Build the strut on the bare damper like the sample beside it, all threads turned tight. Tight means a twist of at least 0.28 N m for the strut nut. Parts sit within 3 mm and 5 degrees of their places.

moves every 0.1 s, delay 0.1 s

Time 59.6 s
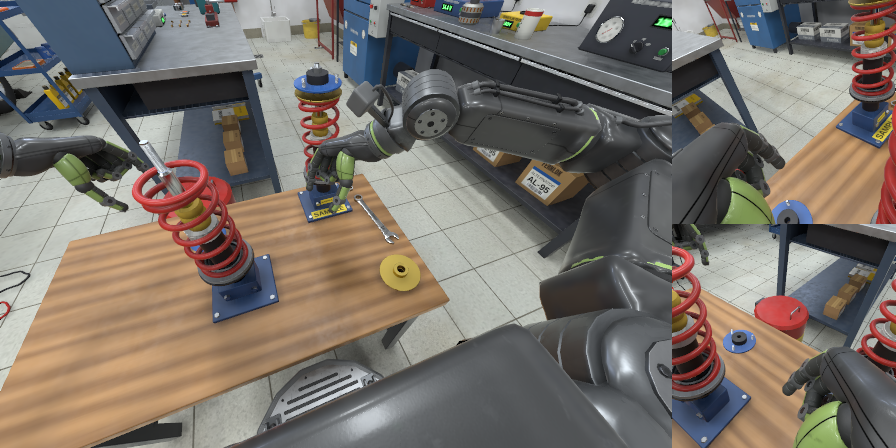C550 R494574332463586466437504578041t515508625i515585626m506544574r490540566l478539560e602545316 L404573334538592504491509401046t515495625i515412625m506456574r490459566l479461559e370554237

R518512499503482499500 L496528514499497503500
R519512499503482499500 L496528513499498503500
R520514499503481499500 L496528513499498503500
R521516499503481499500 L496529513499498502500
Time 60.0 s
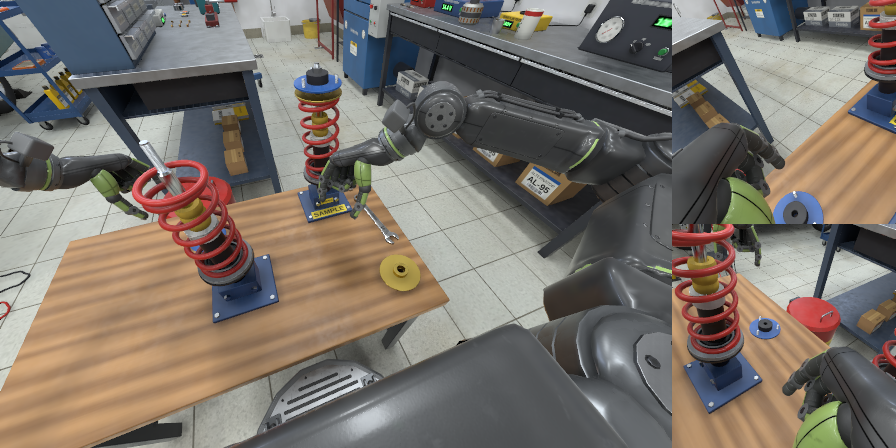C550 R503580331476588460417502556041t515508625i515585626m506544574r490540566l478539560e606549312 L402588341533594503494506400046t515495625i515412625m506456574r490459566l479461559e371558242

R523518499503482499500 L497529514499498502500
R524519499503482499500e507504494 L497529514498498503500
R527522498503482500500e506504493 L498528514498498503500
R529524498503482500500e507506492 L498528513499497503500e506506513
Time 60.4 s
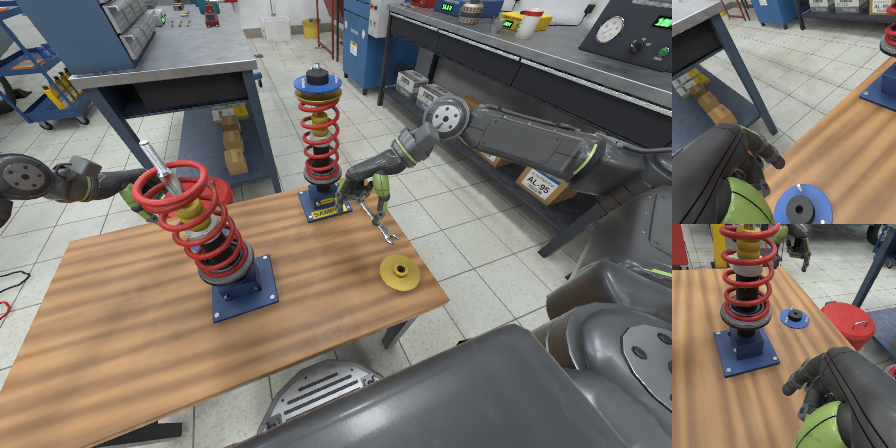C550 R512587331486590459406501534041t515508625i515585626m506544574r490540566l478539560e608551309 L400600346530595502496503400046t515495625i515412625m506456574r490459566l479461559e373562247

R532529497502482500500e507506492 L497529513499497502500
R534533496502482500500e507507491 L497528513499498502500
R536536497502484500500 L498529513498498503500
R535537497502486500500 L498527513
